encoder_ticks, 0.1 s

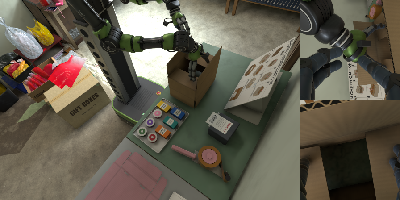R joints -23 14 81 25 -60 110, 607 12 201, 34 -9 -94, -19 -98 3, 126, tips 0 -75 146, 12 75 146, -12 71 147. L joints -4 -20 126 20 -74 -36, 483 75 346, 76 -62 -21, -15 15 -98, 24, tips 0 22 146, 12 -20 147, -12 -20 147. Torso joints 790. Base. Camera 860 -634 1007, -41 37 -84, 82 55 -16
1788,2211,2969,2335,1365,3301,126,0,-75,146,12,75,146,-12,71,147,1999,1815,3481,2281,1212,1641,24,0,22,146,12,-20,147,-12,-20,147,790,0,0,2048

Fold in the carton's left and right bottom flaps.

1790,2212,2960,2341,1370,3295,126,0,-75,146,12,74,147,-12,66,149,1971,1774,3495,2275,1261,1687,24,0,22,146,12,-20,147,-12,-20,147,790,0,0,2048
